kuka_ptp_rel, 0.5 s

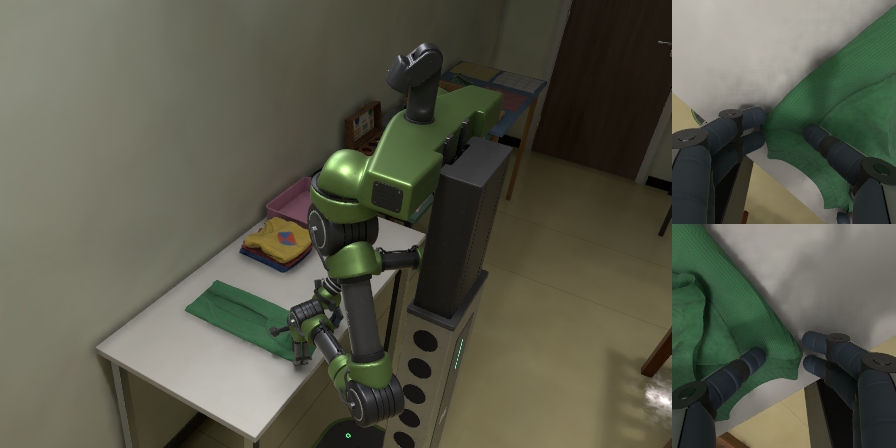R joints -42 -34 124 13 -49 161, 245 -45 23, 2 4 -100, -55 -83 -4, 31, tips 0 -24 146, 12 24 146, -12 24 147. L joints -34 -40 127 10 -46 165, 247 93 24, 3 -3 -100, 72 -69 4, 31, tips 0 25 146, 12 -24 147, -12 -23 146. Torso joints 649. Base. Camera -401 1190 1328, 38 -74 -55, -86 -50 8

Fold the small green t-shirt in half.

R: PTP_REL {A1 0.15, A2 0.08, A3 -0.39, A4 0.19, A5 0.27, A6 -0.28}
R: GRIP(30.9)
L: PTP_REL {A1 0.21, A2 -0.01, A3 -0.31, A4 0.24, A5 0.28, A6 -0.36}
L: GRIP(31.1)
